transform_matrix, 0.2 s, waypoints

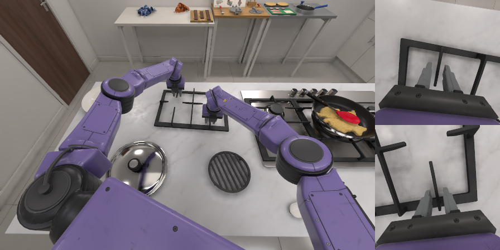R 591 121 945, 21 7 -98, 34 -94 0, 30. L 702 371 945, 21 7 -97, 34 -94 0, 30. Base. Head 25 54. Camera 117 31 1546, 53 25 -81, 42 -91 0
right matrix: 0.917 0.339 0.210 0.591 0.332 -0.941 0.072 0.121 0.222 0.003 -0.975 0.945; gripper: 0.030
left matrix: 0.916 0.342 0.210 0.702 0.334 -0.940 0.075 0.371 0.223 0.001 -0.975 0.945; gripper: 0.030
base: 0.000 0.000 0.000
head: 0.436 0.941

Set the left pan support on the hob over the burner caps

right matrix: 0.917 0.340 0.211 0.591 0.332 -0.941 0.073 0.121 0.223 0.003 -0.975 0.946
left matrix: 0.916 0.342 0.211 0.701 0.333 -0.940 0.076 0.371 0.224 0.001 -0.975 0.946
